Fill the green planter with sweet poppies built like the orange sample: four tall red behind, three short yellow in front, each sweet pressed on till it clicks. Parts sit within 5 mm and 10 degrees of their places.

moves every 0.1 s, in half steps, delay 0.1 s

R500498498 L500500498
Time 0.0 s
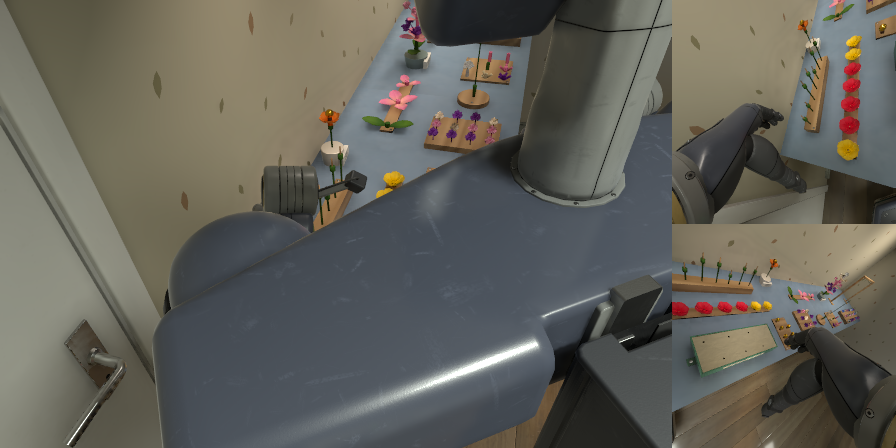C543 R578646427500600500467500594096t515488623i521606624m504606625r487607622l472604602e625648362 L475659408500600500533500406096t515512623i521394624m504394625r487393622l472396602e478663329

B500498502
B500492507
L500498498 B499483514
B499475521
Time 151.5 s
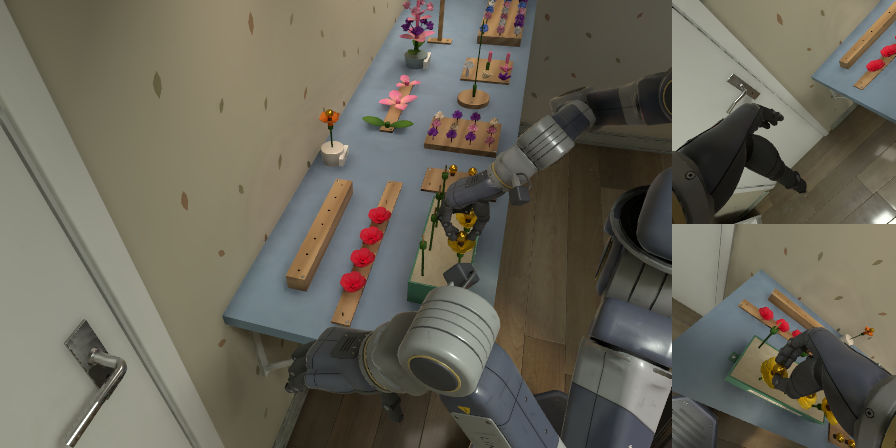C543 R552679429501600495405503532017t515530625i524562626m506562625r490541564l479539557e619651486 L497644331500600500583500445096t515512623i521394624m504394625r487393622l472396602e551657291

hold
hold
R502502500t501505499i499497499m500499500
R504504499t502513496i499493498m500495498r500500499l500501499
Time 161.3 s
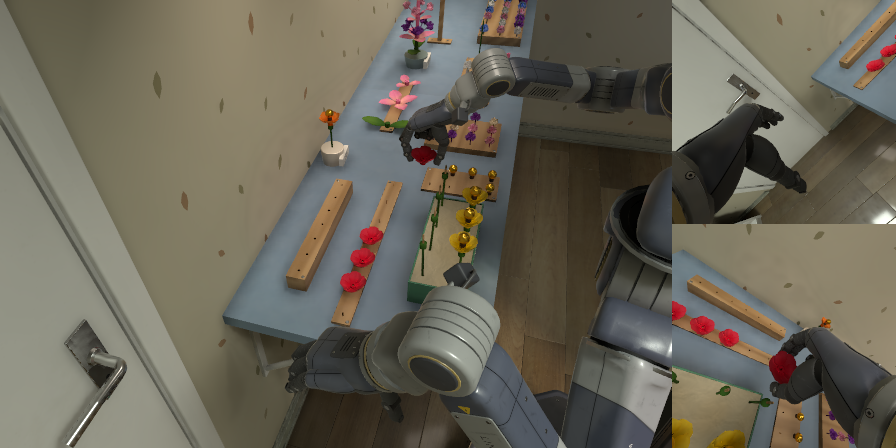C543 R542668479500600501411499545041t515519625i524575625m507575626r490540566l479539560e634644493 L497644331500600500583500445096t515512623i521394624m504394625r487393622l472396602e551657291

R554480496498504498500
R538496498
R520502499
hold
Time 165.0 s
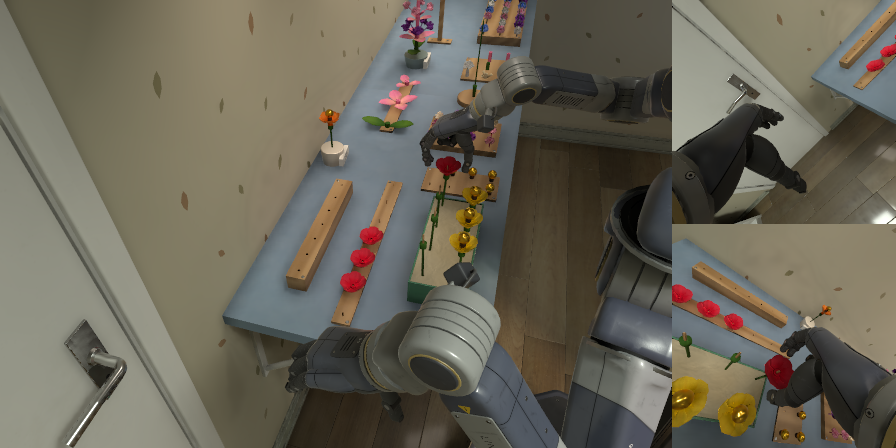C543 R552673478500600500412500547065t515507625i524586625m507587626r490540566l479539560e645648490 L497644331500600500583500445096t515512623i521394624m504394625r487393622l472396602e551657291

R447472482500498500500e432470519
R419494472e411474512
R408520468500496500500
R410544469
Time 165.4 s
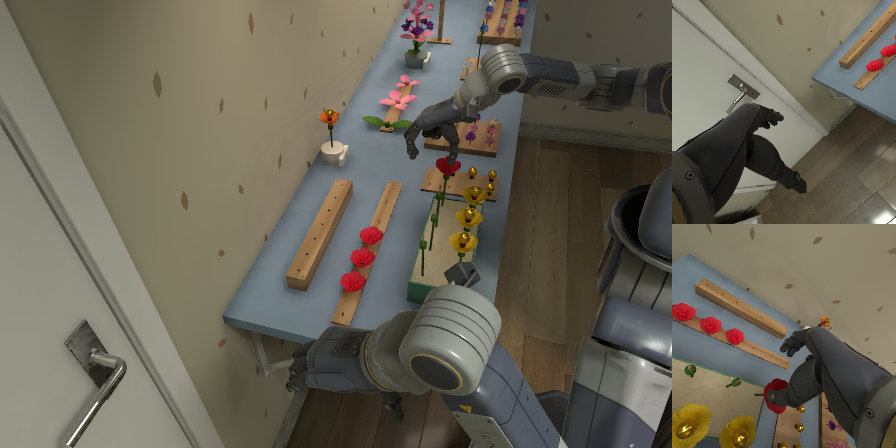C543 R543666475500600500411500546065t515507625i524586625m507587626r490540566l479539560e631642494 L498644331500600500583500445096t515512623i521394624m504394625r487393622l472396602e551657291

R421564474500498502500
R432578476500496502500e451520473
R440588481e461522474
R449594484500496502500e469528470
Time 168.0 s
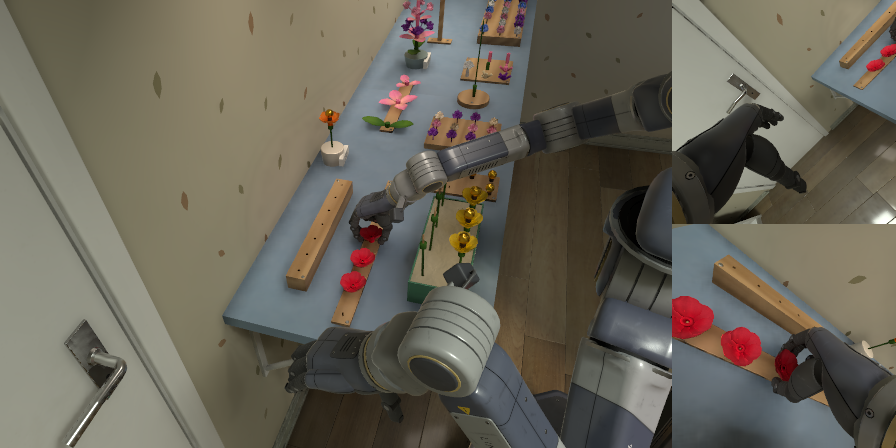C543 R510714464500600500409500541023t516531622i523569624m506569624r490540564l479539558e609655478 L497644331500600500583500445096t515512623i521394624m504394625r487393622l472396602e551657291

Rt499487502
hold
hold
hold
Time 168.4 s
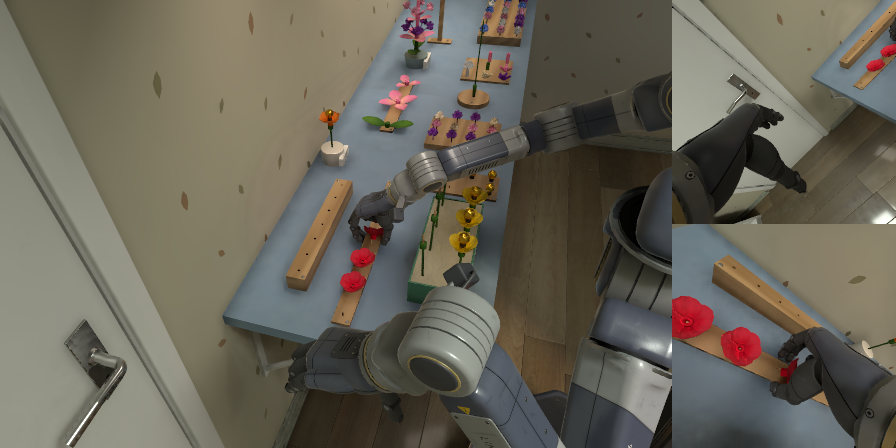C543 R510714464500600500409500541041t515519624i523575625m506575625r490540566l478539559e609655478 L497644331500600500583500445096t515512623i521394624m504394625r487393622l472396602e551657291

hold
R504488499
R504476499
R504464499e496484513
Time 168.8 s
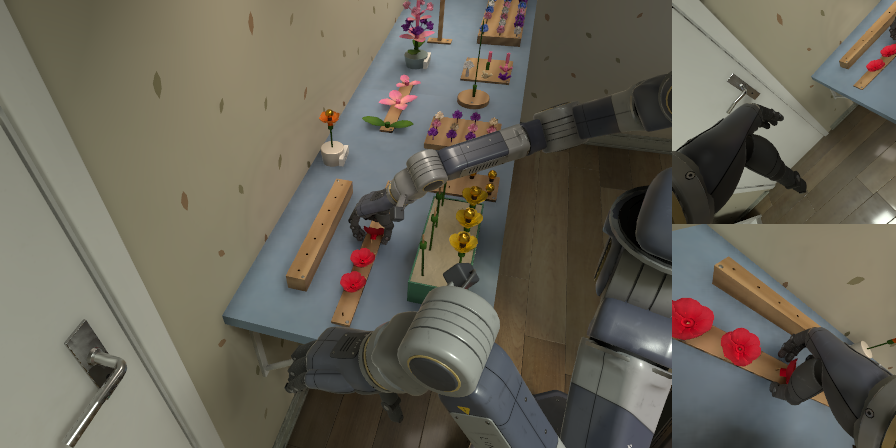C543 R510712464500600500409500541041t515518624i523575625m506575625r490540566l478539559e610655478 L497644331500600500583500445096t515512623i521394624m504394625r487393622l472396602e551657291

R506452499
R514432500500502500500
R524414500
R538406496500502500500e512472526
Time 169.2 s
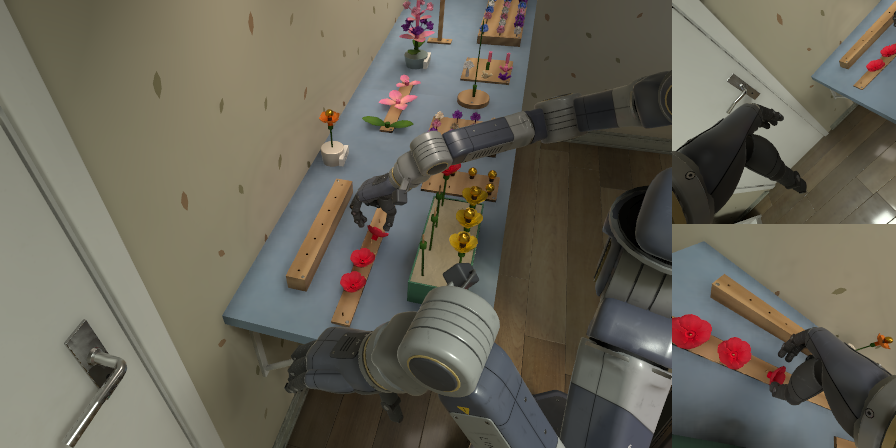C543 R512699464500600500409500541041t515518624i523575625m506575625r490540566l478539559e610652482 L497644331500600500583500445096t515512623i521394624m504394625r487393622l472396602e551657291

R548402497500504500500e516470528
R560406495e522474527
R568410493500504498500e526476526
R576418494
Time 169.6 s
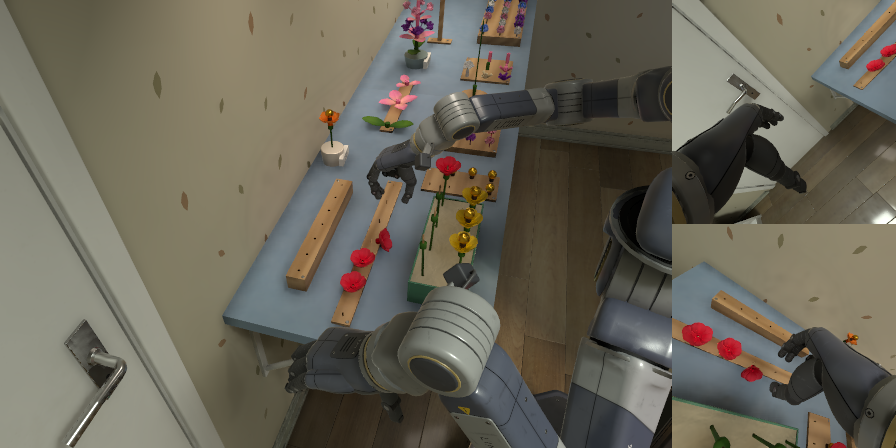C543 R523679463499600500410499543041t515518624i523575625m506575625r490540566l478539559e615646488 L497644331500600500583500445096t515512623i521394624m504394625r487393622l472396602e551657291

R580428494500502498500
R580448492500504500500
R572466493
R556486495498502498500e531498507
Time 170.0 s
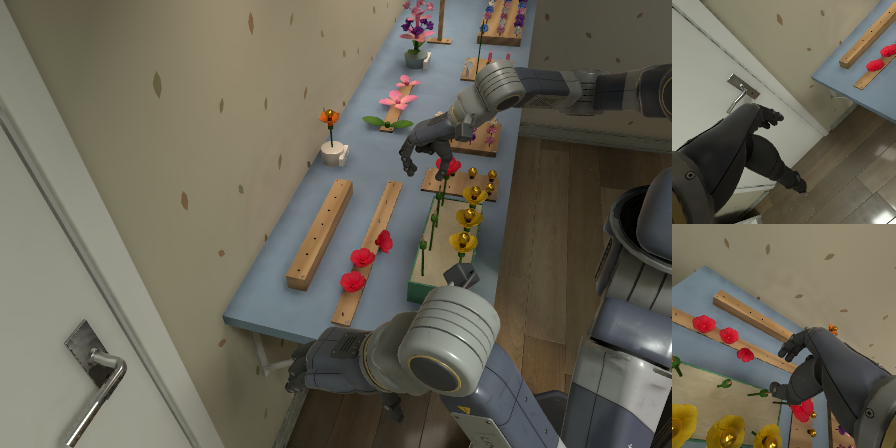C543 R540665461499600501411499546041t515518624i523575625m506575625r490540566l478539559e622644491 L497644331500600500583500445096t515512623i521394624m504394625r487393622l472396602e551657291

R538498496e525500504
R520502499
hold
hold
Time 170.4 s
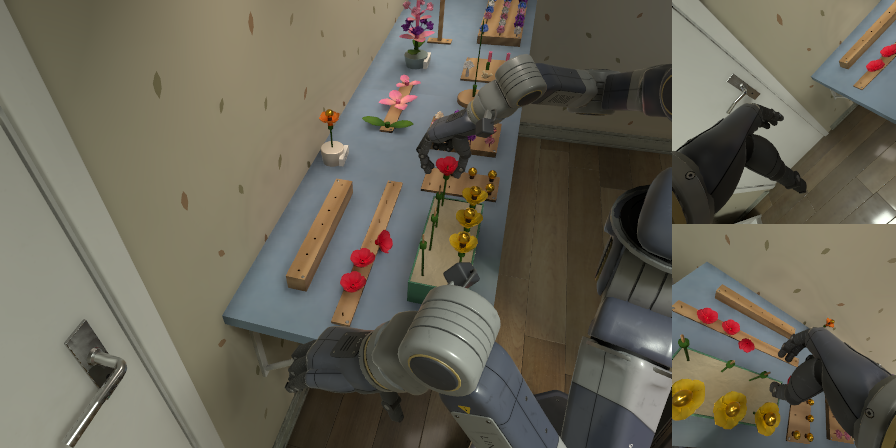C543 R547664461500600500411500546041t515518624i523575625m506575625r490540566l478539559e628644492 L497644331500600500583500445096t515512623i521394624m504394625r487393622l472396602e551657291

hold
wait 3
R502482500
R502464500t500505500i500496500m500496500
R500460498t500508500i500492500m500492500
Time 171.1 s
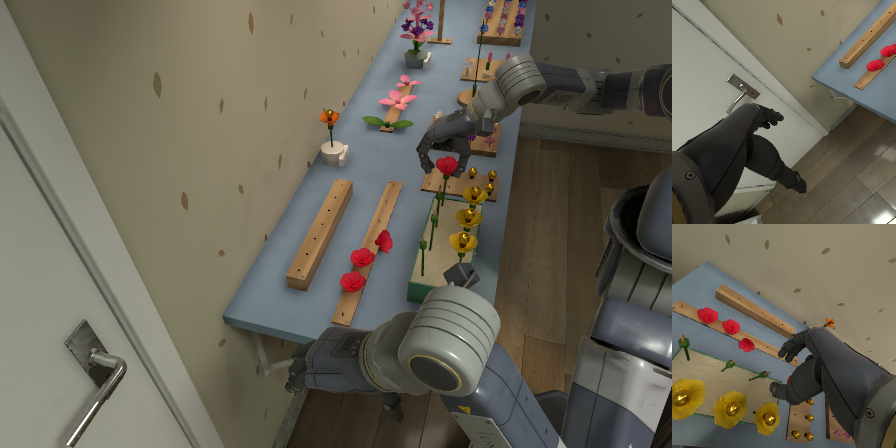C543 R547663461500600500411500546041t515518624i523575625m506575625r490540566l478539559e627643492 L497644331500600500583500445096t515512623i521394624m504394625r487393622l472396602e551657291

R496466499t501511499i500495499m500496499r500500499l501500499
R482492501t500502500i500497500m500498500r500500501l501500500
R466522501500498500500t500503500i500495500m500495500r500500501
R454550503i500497501m500496501r500500501l500500501e484512490
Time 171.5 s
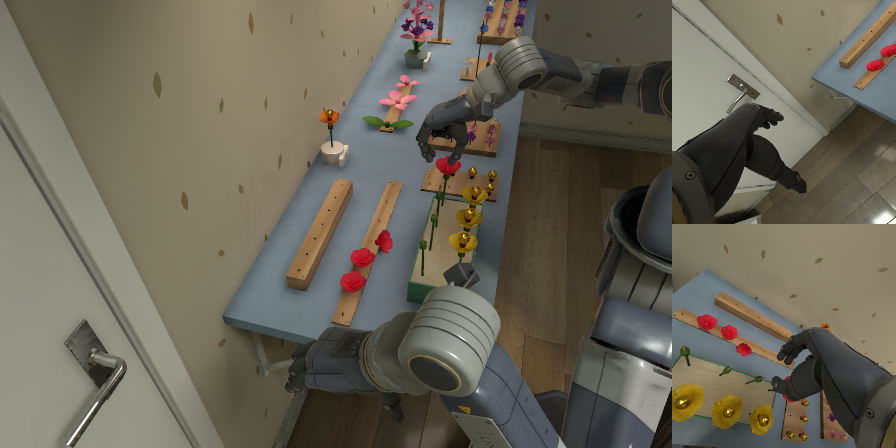C543 R544657461500600500411500546026t516527624i523569625m506569625r490540566l479539559e623640493 L497644331500600500583500445096t515512623i521394624m504394625r487393622l472396602e551657291

R444570503500496500500t500503500i500496500m500496500e486520486
R441580501t501511497i500494498m500495498r500500498l500500499e483526480
R441586501500496502500t500501500i500499500m500499500r500500499l501500500e482528478
R443588501t500506499i500496499m500496499r500500499l500500499e480526477
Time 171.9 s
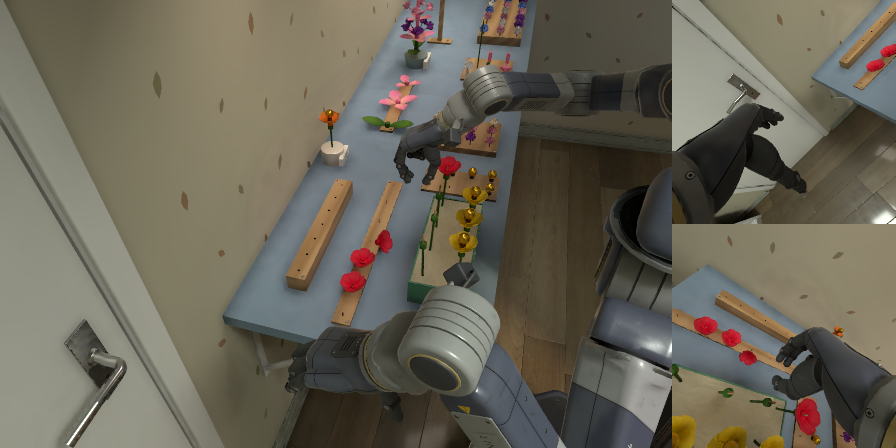C543 R532671461501600500410501544018t516530624i523563625m506564625r490540566l479539560e619644490 L497644331500600500583500445096t515512623i521394624m504394625r487393622l472396602e551657291

R446586502500498502500t501510497i499494498m500494498r500500497l500500498
R450582502500496502500t499497501i500502500m500501500r500500501l500500501
R456578501m500504501l500500501
R466558501500498502500m500505502r500500502
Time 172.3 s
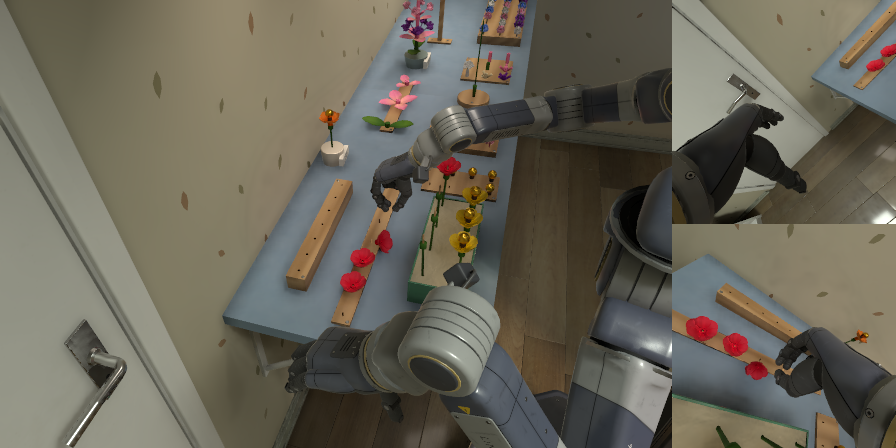C543 R520690462501600500409501542005t516539622i523559624m506559623r490540564l479539558e614649485 L497644331500600500583500445096t515512623i521394624m504394625r487393622l472396602e551657291

R480538501e486504490
R492518501
hold
hold
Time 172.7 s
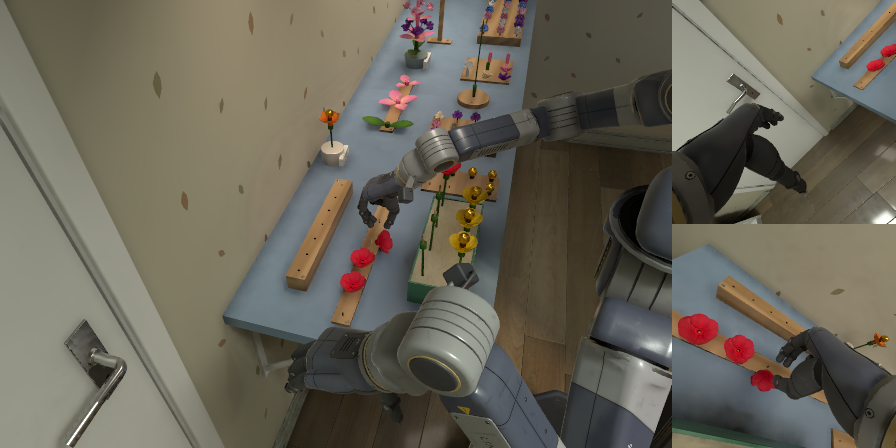C543 R514699462501600500409501541019t515530624i523564625m506564625r490540566l479539559e611651482 L497644331500600500583500445096t515512623i521394624m504394625r487393622l472396602e551657291

hold
hold
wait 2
R502512500
R502526500
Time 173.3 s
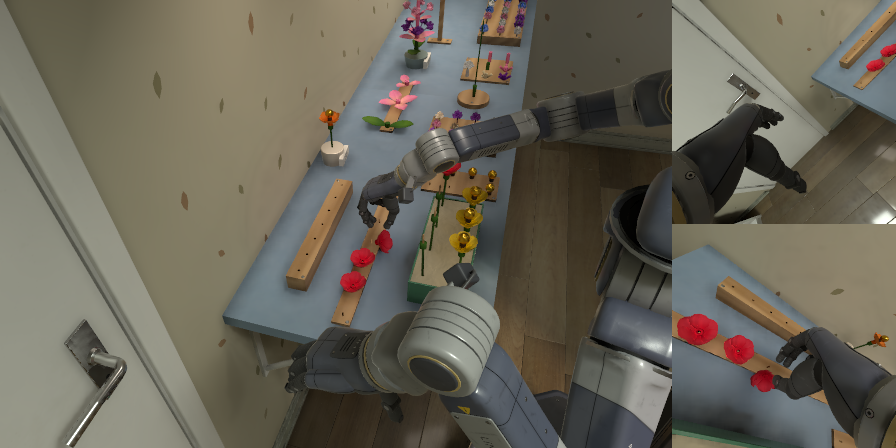C543 R514700462500600500409500541019t515530624i523564625m506564625r490540566l479539559e611651482 L497644331500600500583500445096t515512623i521394624m504394625r487393622l472396602e551657291

R502530500
R502528502
R504522501
R504516501
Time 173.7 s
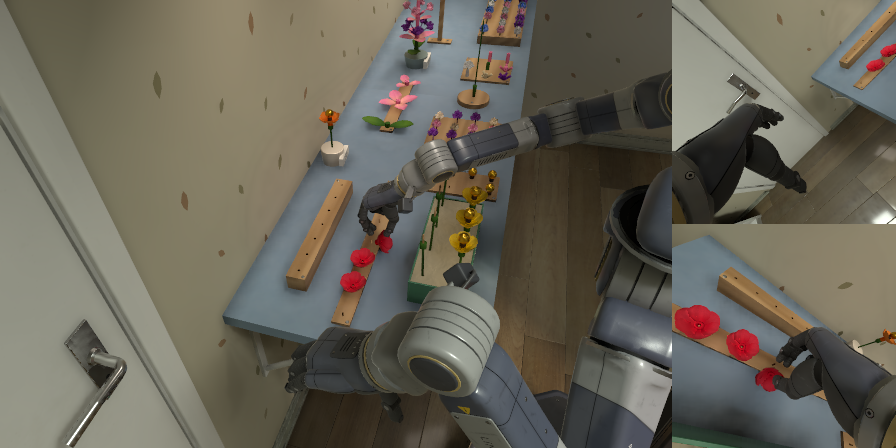C543 R514706462500600500409501541019t515530624i523564625m506564625r490540566l479539559e612654481 L497644331500600500583500445096t515512623i521394624m504394625r487393622l472396602e551657291

R502508502
R502502500
hold
Rt500504500i500497500m500496500
Rt500505500i500496500m500495500
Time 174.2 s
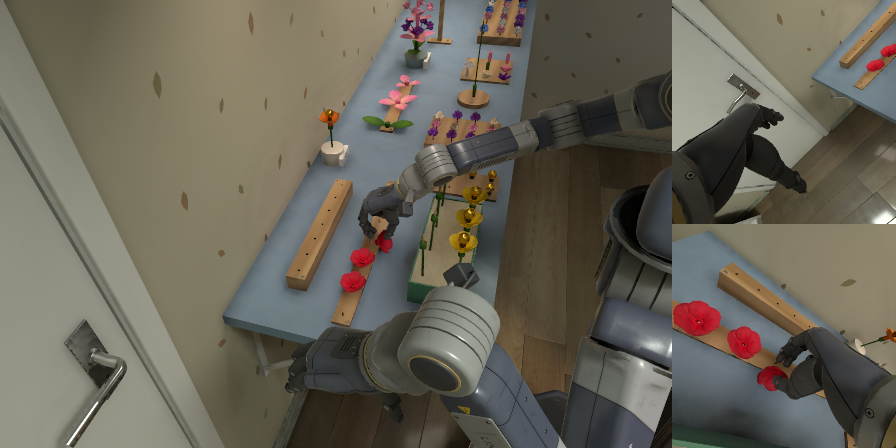C543 R514708462500600500409500541019t515530624i523564625m506564625r490540566l479539559e612655480 L497644331500600500583500445096t515512623i521394624m504394625r487393622l472396602e551657291

Rt500505500m500495500
Rt500505500i500496500m500495500
Rt500504500i500496500m500495500
Rt500504500i500496500m500495500
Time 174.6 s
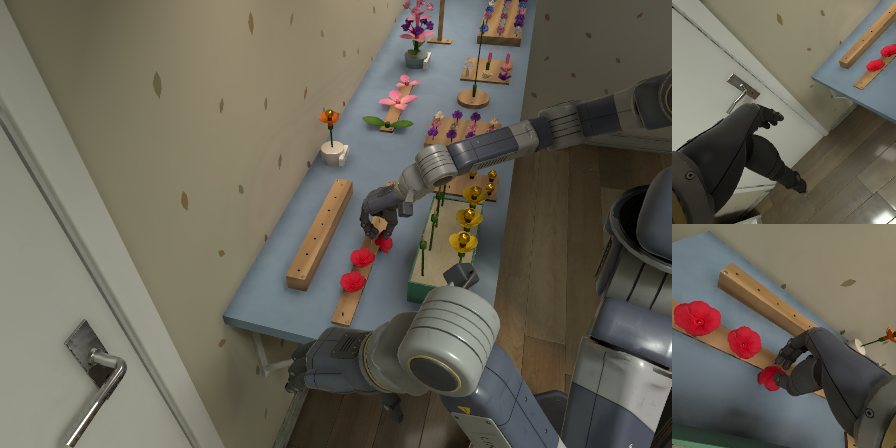C543 R514708462500600500409500541009t515535624i523560625m506559625r490540566l479539559e612655480 L497644331500600500583500445096t515512623i521394624m504394625r487393622l472396602e551657291

Rt500504500i500496500m500495500
Rt500504500i500496500m500495500
Rt500501500i500495500m500499500
Rt500503499i500499500m500499499
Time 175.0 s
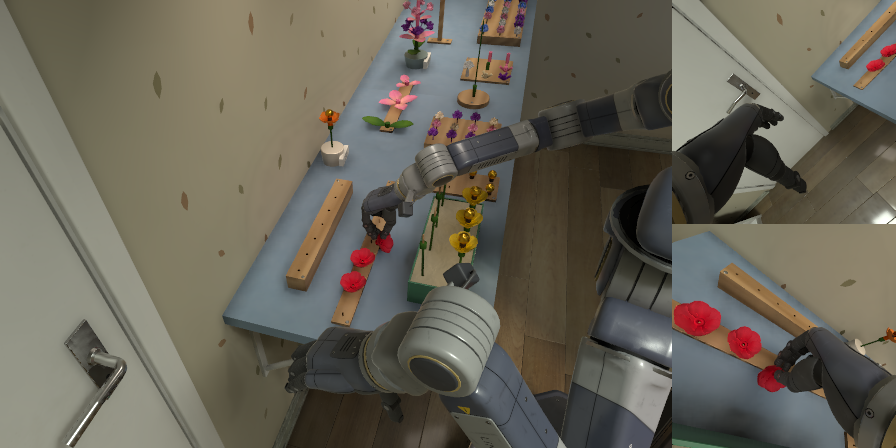C543 R514708462500600500409500541001t515538625i524556625m506554626r490540566l479539559e612655480 L497644331500600500583500445096t515512623i521394624m504394625r487393622l472396602e551657291

Rt501505498m500498498r500500498l500500498
Rr500500497
Rt501505499i499498499m500496499r500500497l501500497
Ri499496499r500500497l501501498
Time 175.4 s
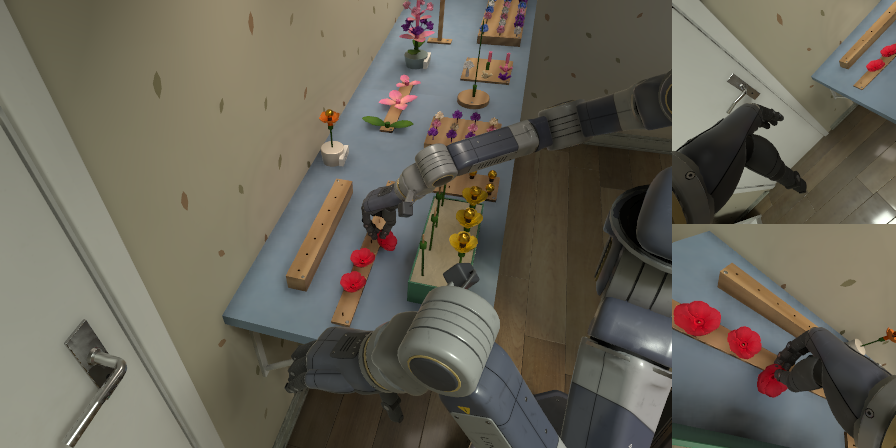C543 R514708462500600500409500541000t515540624i524556626m507553625r490540564l478539558e612655480 L497644331500600500583500445096t515512623i521394624m504394625r487393622l472396602e551657291

Rr500501498
R502496502i500497499r500501498l500501499
R502484502
R502470500
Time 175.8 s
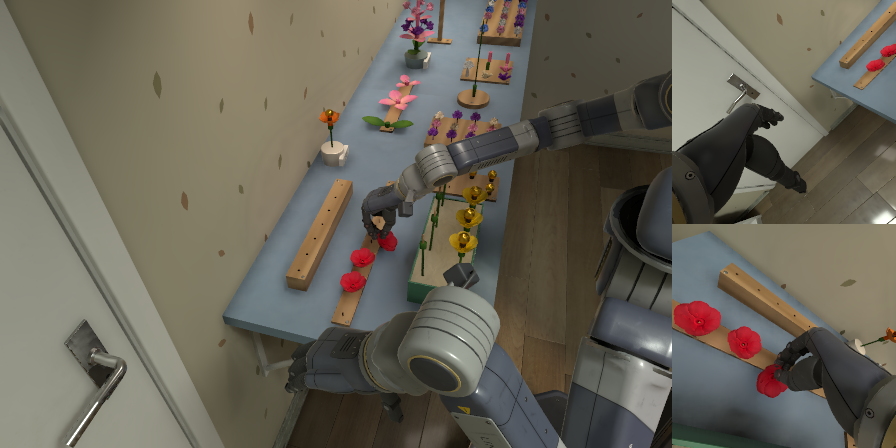C543 R514708462500600500409500541000t515540625i524554626m507552626r490541562l479540556e612655480 L497644331500600500583500445096t515512623i521394624m504394625r487393622l472396602e551657291

R502464500e494482513
R502468500
R502482502
R502492500500498500500
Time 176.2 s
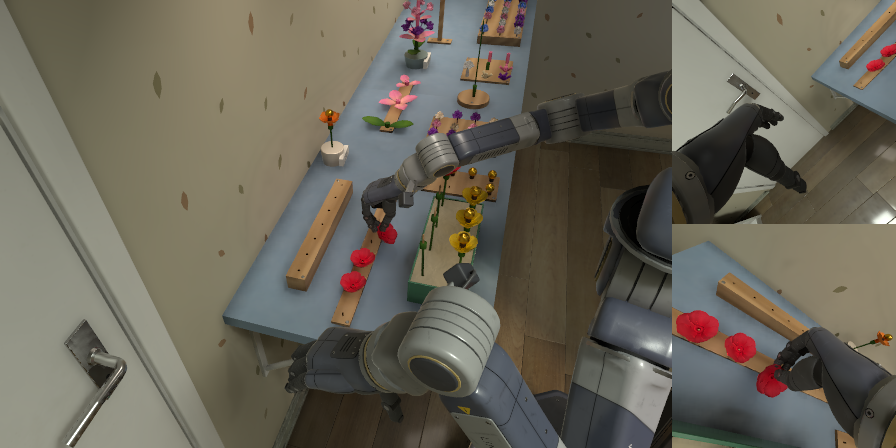C543 R514701462500600500409500541000t515540625i524554625m507552626r490541561l479540555e612652482 L497644331500600500583500445096t515512623i521394624m504394625r487393622l472396602e551657291

hold
hold
R502486502497498492500
R502470502496496484500
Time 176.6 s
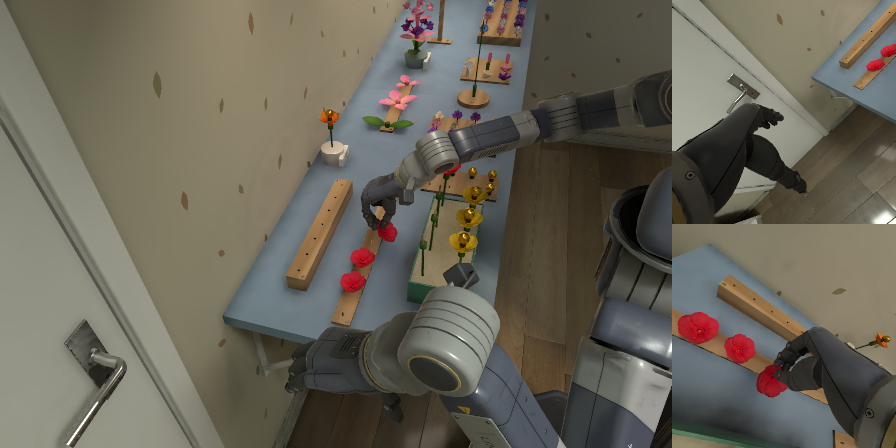C543 R514700462500600500409500540000t515540625i524554625m507552626r490541561l479540555e611651482 L497644331500600500583500445096t515512623i521394624m504394625r487393622l472396602e551657291

R505448503493496481500
R510432502492494477500
R519420503490492473500
R527416502489492471500e466440515
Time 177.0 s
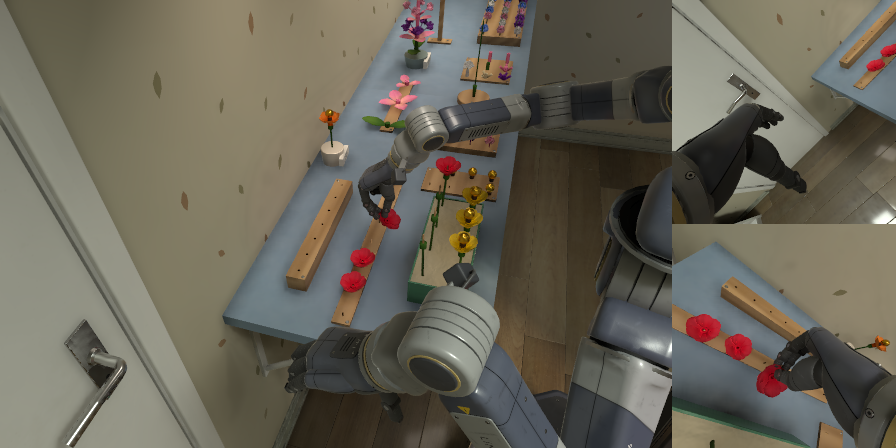C543 R516690462515599495408515537000t515540625i524554625m507552626r490541561l479540555e605644485 L497644331500600500583500445096t515512623i521394624m504394625r487393622l472396602e551657291

R537416504489494469500
R543420503489492469500
R549426504489492469500
R558434507489494469500
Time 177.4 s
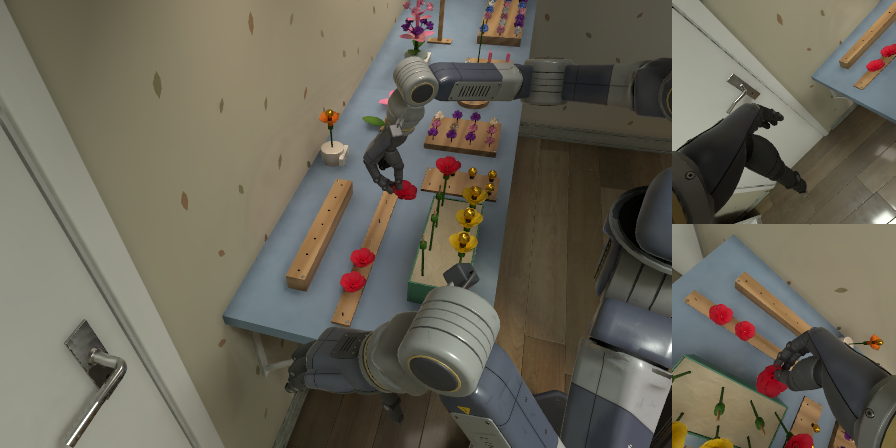C543 R524672463537592489412538529000t515540625i524554625m507552626r490541561l479540555e600632488 L497644331500600500583500445096t515512623i521394624m504394625r487393622l472396602e551657291

R562450507489494471500e502462514
R560468507492494475500e511458519
R548486507493494479500e511458517
R533500505493496481500e505470509
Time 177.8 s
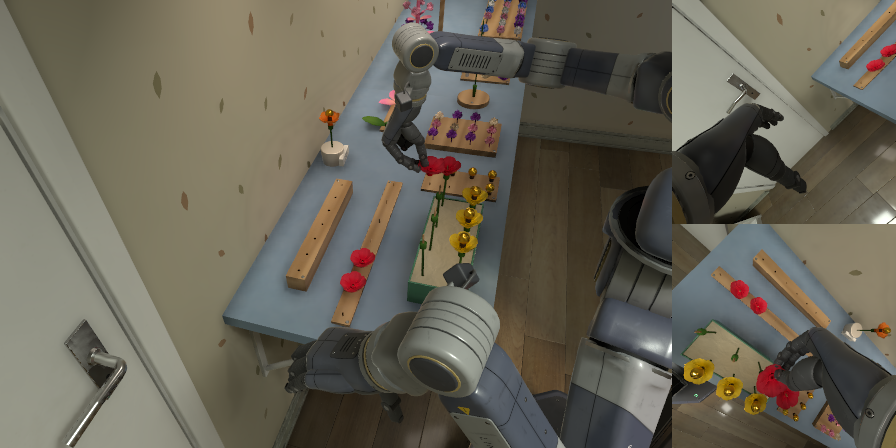C543 R535661463554583485420556523000t515540625i524554625m507552626r490541561l479540555e600624491 L497644331500600500583500445096t515512623i521394624m504394625r487393622l472396602e551657291

R517504503496498488500e503486504
hold
R502500500
hold
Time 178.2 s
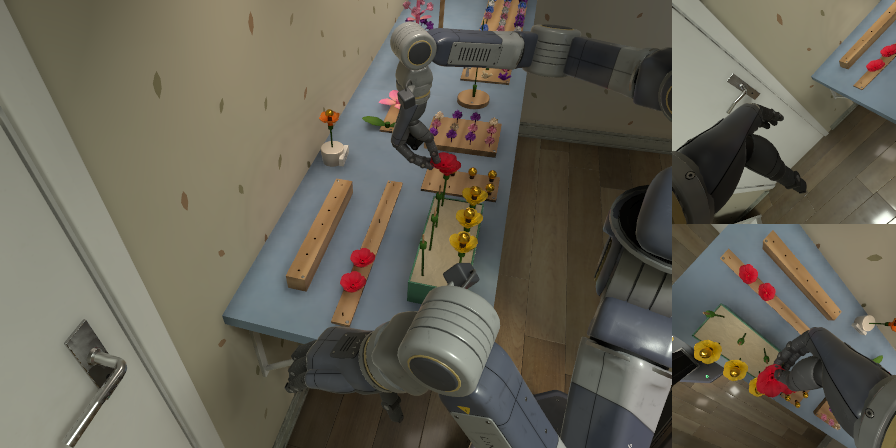C543 R541660464563576484426565518000t515540625i524554625m507552626r490541561l479540555e601619492 L497644331500600500583500445096t515512623i521394624m504394625r487393622l472396602e551657291

hold
hold
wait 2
R501514496e502496502
R499528494e500490502
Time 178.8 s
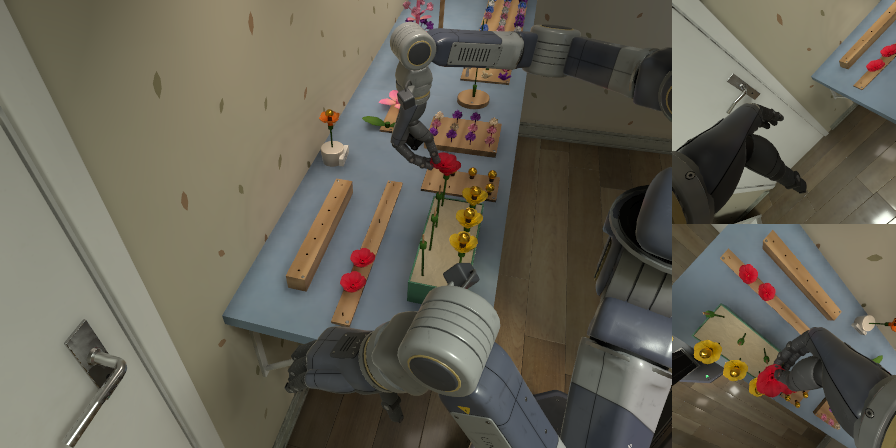C543 R541661464563576484426565518000t515540625i524554625m507552626r490541561l479540555e601619492 L497644331500600500583500445096t515512623i521394624m504394625r487393622l472396602e551657291

R497532494e500498500
R497530494
R499520496
R502510500
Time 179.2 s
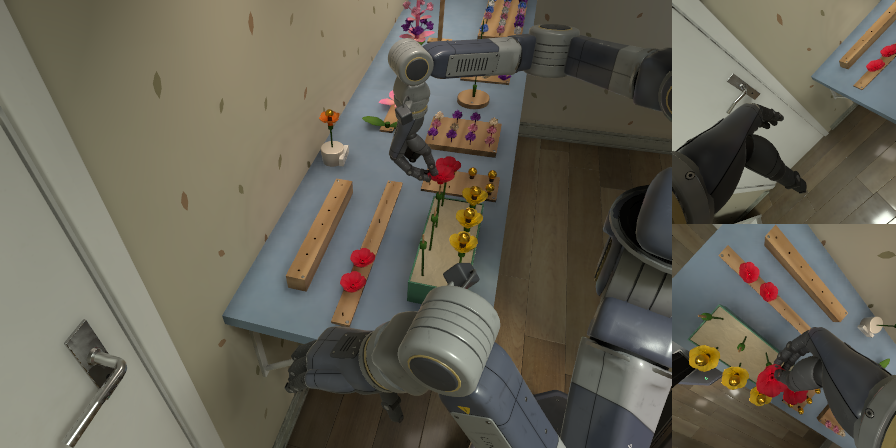C543 R540668463563576484427565518000t515540625i524554625m507552626r490541561l479540555e601619492 L497644331500600500583500445096t515512623i521394624m504394625r487393622l472396602e551657291

R504508501
R504508501
R502506500
hold
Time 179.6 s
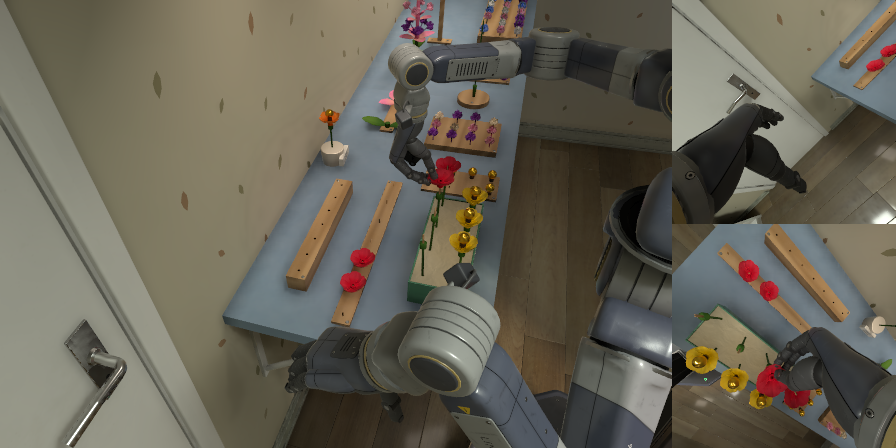C543 R540669463563576484427565518000t515540625i524554625m507552626r490541561l479540555e601621492 L497644331500600500583500445096t515512623i521394624m504394625r487393622l472396602e551657291

hold
hold
R504504499
R504510499
R502514502
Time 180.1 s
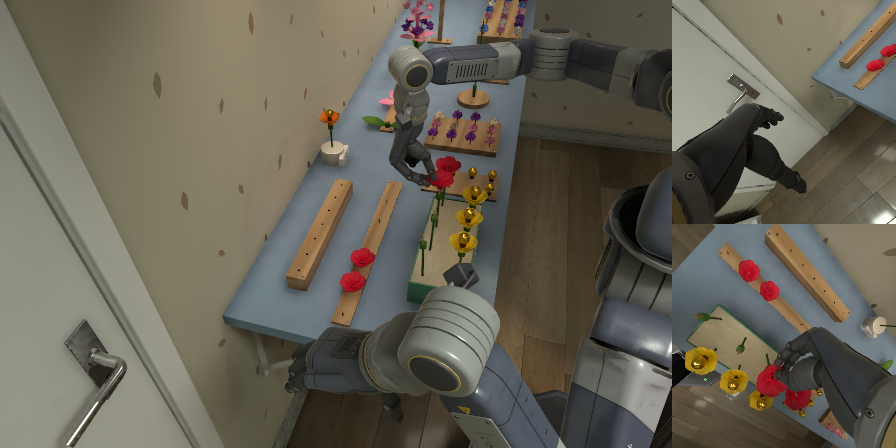C543 R540671463563576484426565518000t515540625i524554625m507552626r490541561l479540555e601621492 L497644331500600500583500445096t515512623i521394624m504394625r487393622l472396602e551657291

R502516502
R502516500
R504512499
Rt500506498i499498499m499498499l500500499
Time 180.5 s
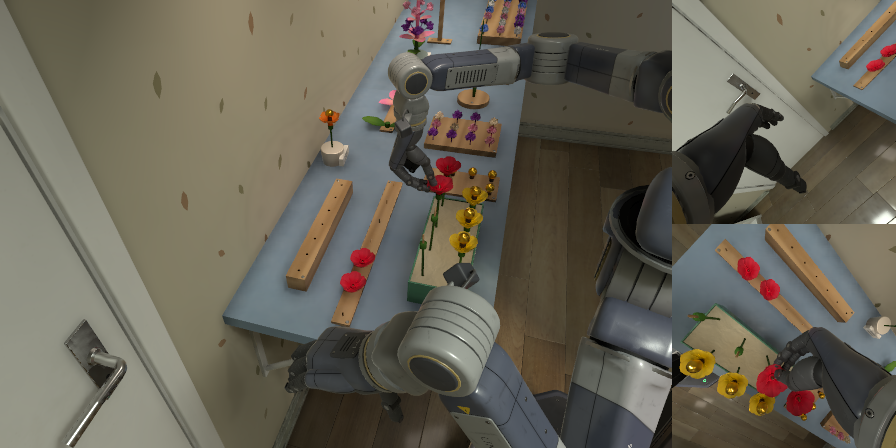C543 R540674463563576484426565518000t515540625i524554625m507552626r490541561l479540555e601623491 L497644331500600500583500445096t515512623i521394624m504394625r487393622l472396602e551657291

hold
hold
hold
Rt500502499i500499499m500499499
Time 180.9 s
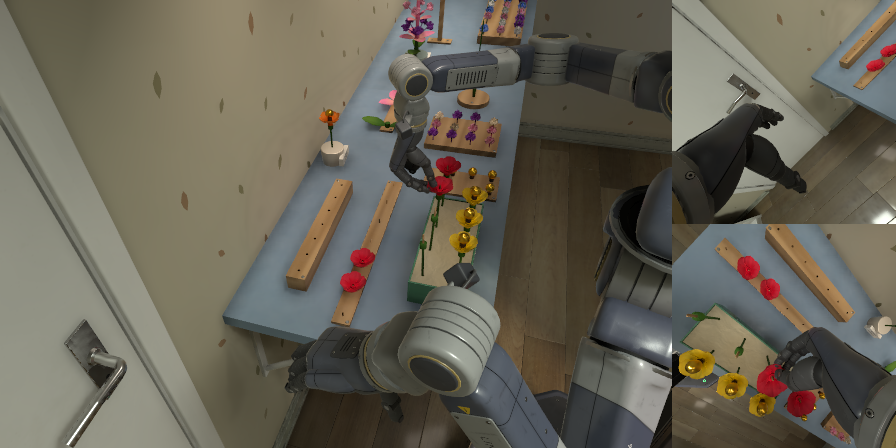C543 R540674463563576484426565518000t515540624i524555625m506552626r490541561l478540555e601624491 L497644331500600500583500445096t515512623i521394624m504394625r487393622l472396602e551657291

Rt500499500i500499500m501500500
R502500500t500498500i500501500m500501500
Rt500497500i500503500m500503500
Rt500497500i500505500m500504500
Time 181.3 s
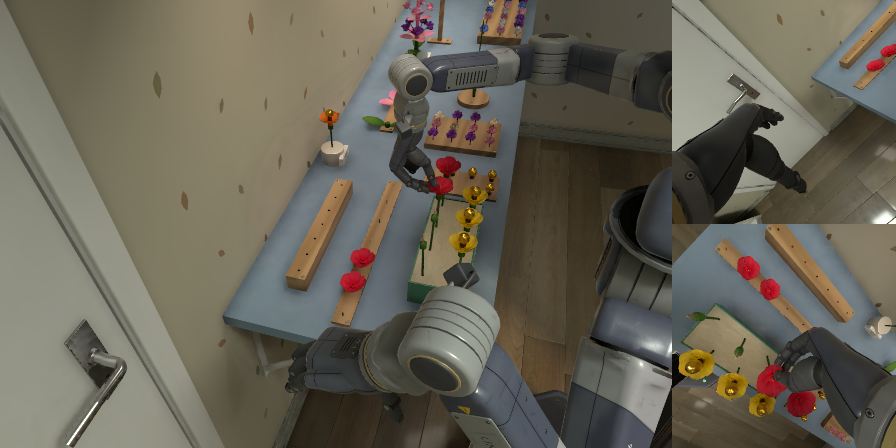C543 R540674463563576484426565518001t515538625i524555625m507553626r490541561l478540555e601624491 L497644331500600500583500445096t515512623i521394624m504394625r487393622l472396602e551657291

Rt500494500i500507500m500509500r500500501l500500501
Ri500504500m500507500r500500502l500499502
Rr500499504l500499504
Rl501499503
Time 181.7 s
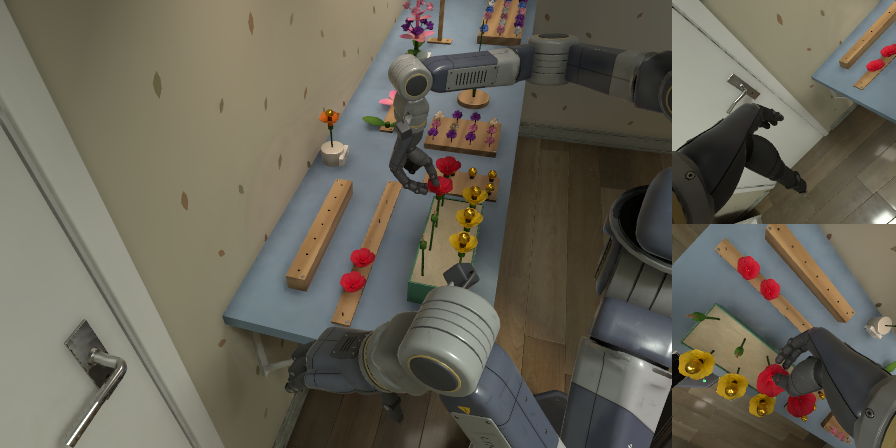C543 R540675463563576484426565518013t515533625i524562625m507561626r490541562l478540556e601624491 L497644331500600500583500445096t515512623i521394624m504394625r487393622l472396602e551657291

hold
Rr500500502l500500501
Rl500500501
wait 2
R498492502
R490486504
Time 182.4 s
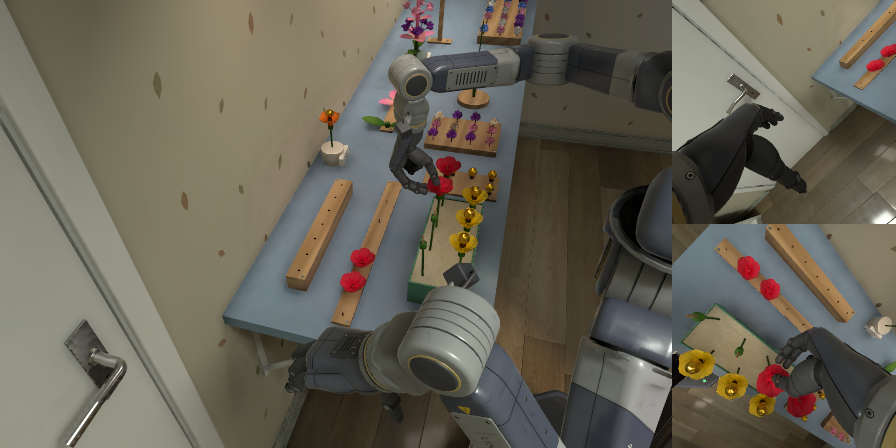C543 R540675463563576484426565518014t515532625i524562625m507562626r490540566l479539559e601624491 L497644331500600500583500445096t515512623i521394624m504394625r487393622l472396602e551657291

R481474505
R477466506500500502500t500496500i500504500m500504500
R480472501503502508500t500488500i500512500m500512500
R483482495504504516500t500480500i500520500m500520500
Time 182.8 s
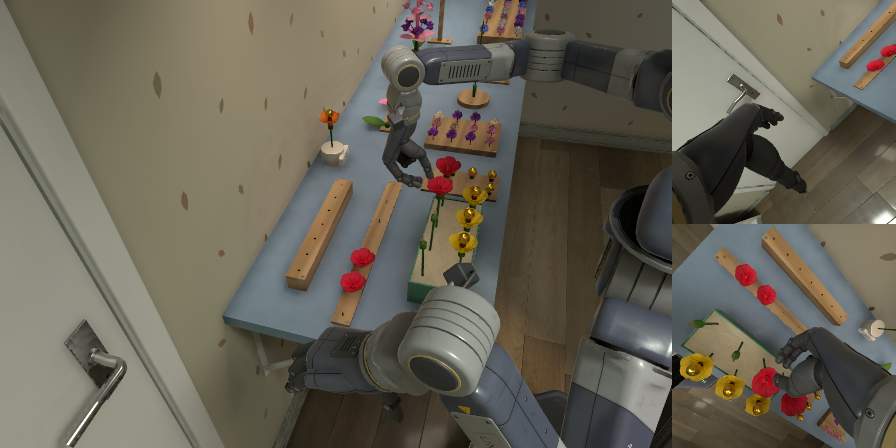C543 R537670463563576484426565518015t515532625i524562625m507562626r490540566l479539559e598621490 L497644331500600500583500445096t515512623i521394624m504394625r487393622l472396602e551657291

R473502482507506521500t500479500i500521500m500521500e500498500
R460522474508506523500e491504493
R451542469510506527500
R446558466511508529500
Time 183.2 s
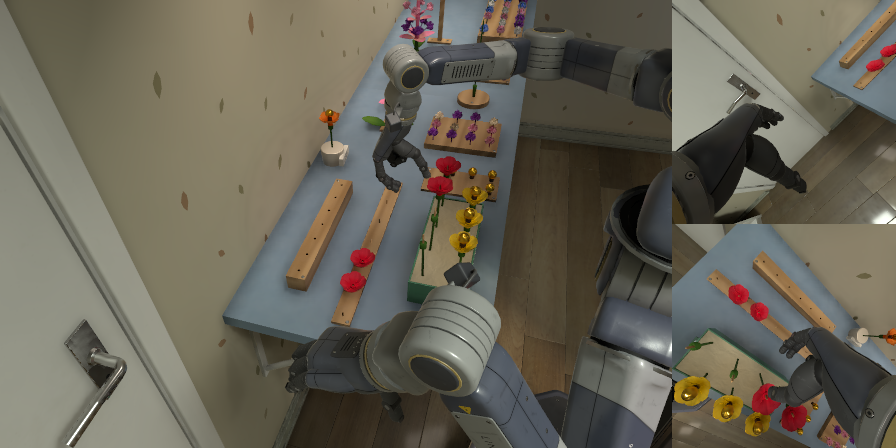C543 R529670460551585486419553524060t515510625i524585625m507585626r490540566l479539559e597620490 L497644331500600500583500445096t515512623i521394624m504394625r487393622l472396602e551657291

R446566466511508531500
R450570467511506533500
R455574471511506533500
R459576472509508531500e493540479
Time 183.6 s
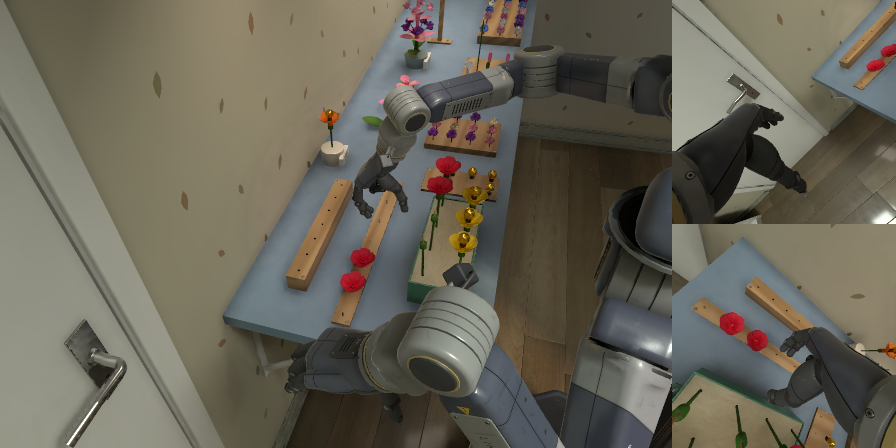C543 R516685453530595491411531532065t515507625i524587625m507587626r490540566l479539559e595628486 L497644331500600500583500445096t515512623i521394624m504394625r487393622l472396602e551657291

R464574477509508529500
R471568482510508527500
R482552487508506523500
R493534491507504519500
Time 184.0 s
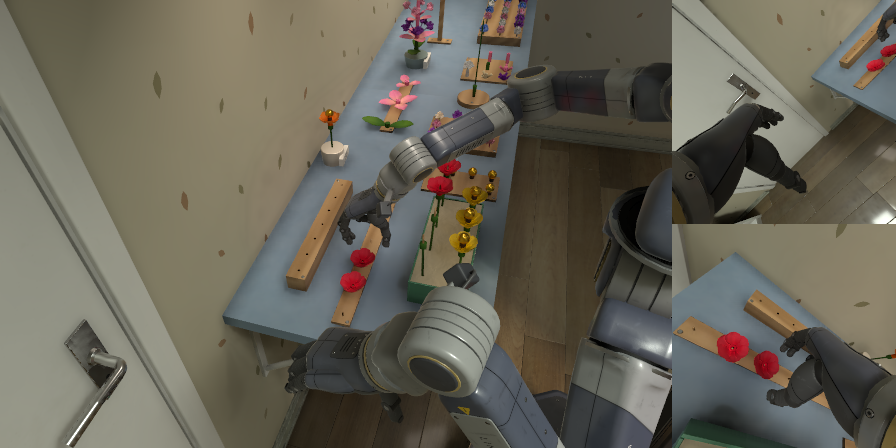C543 R506701448509600497408509539065t515507625i524587625m507587626r490540566l479539559e593637481 L497644331500600500583500445096t515512623i521394624m504394625r487393622l472396602e551657291

R500516498504502512500
hold
hold
hold
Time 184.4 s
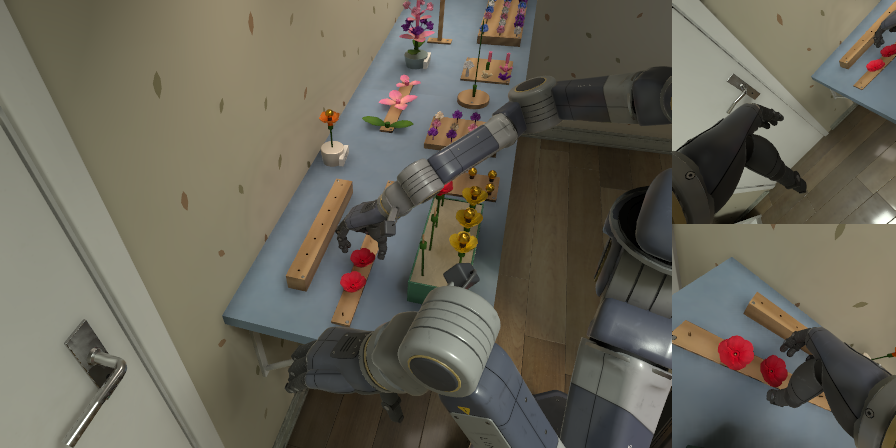C543 R504706447500600500408500540065t515507625i524587625m507587626r490540566l479539559e595641479 L497644331500600500583500445096t515512623i521394624m504394625r487393622l472396602e551657291

hold
R502498500
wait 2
R502518502
R502534502t500504500i500495500m500496500e498510490
R502536500t500512500i500488500m500488500e498510490
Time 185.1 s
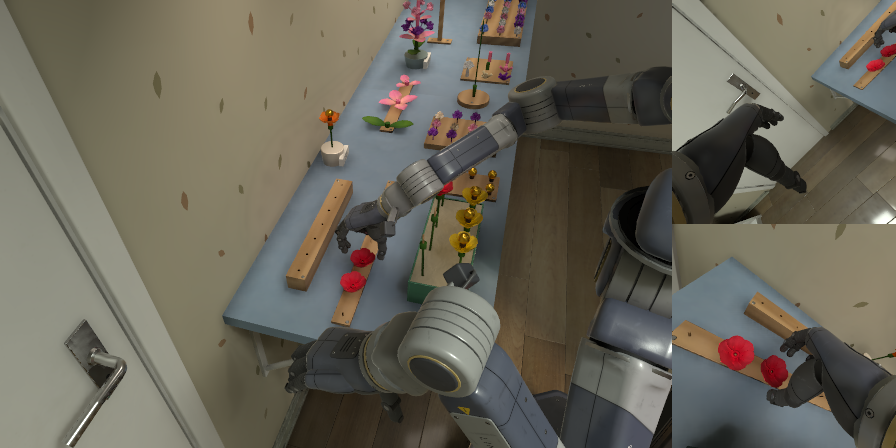C543 R504707447500600500408500540065t515507625i524587625m507587626r490540566l479539559e595642479 L497644331500600500583500445096t515512623i521394624m504394625r487393622l472396602e551657291

R502528500t501510500i500495500m500495499r500500499l500500499e499510492
R504516501t500501499i500498500m500498499r499500500l501500500
Rt500503500i500497500m500496500
R502498502t500511498i499493499m500492499r500500499l500500499
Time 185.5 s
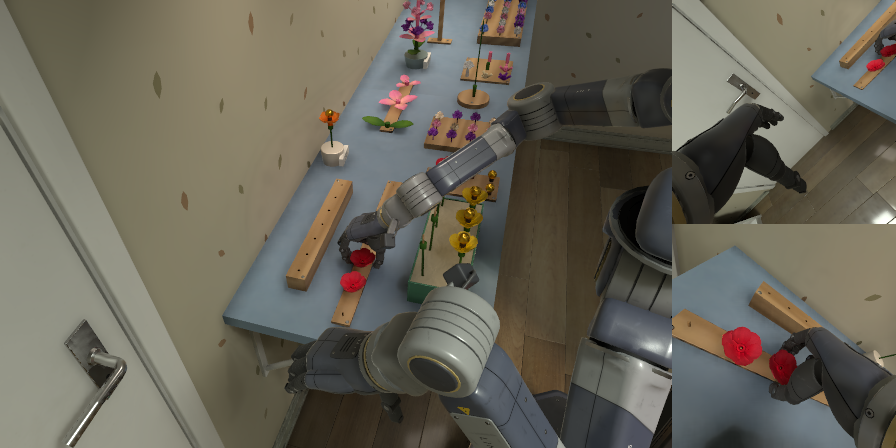C543 R504714447500600500408500540048t515516624i524579625m507580625r490540566l479539559e594644477 L497644331500600500583500445096t515512623i521394624m504394625r487393622l472396602e551657291

Rt500502500i500497500m500498500r500501500l500500501
Rt500507499i500496500m500496499l500501500
Rt500496501i500501501m500501501r500500501l500500501
hold
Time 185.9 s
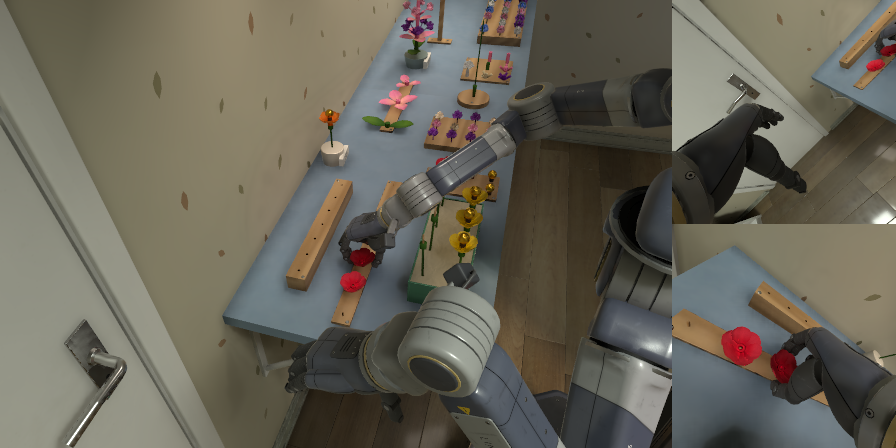C543 R504714447500600500408500540039t515521624i524575625m507575625r490540566l479539559e595644477 L497644331500600500583500445096t515512623i521394624m504394625r487393622l472396602e551657291

hold
hold
hold
R502488500
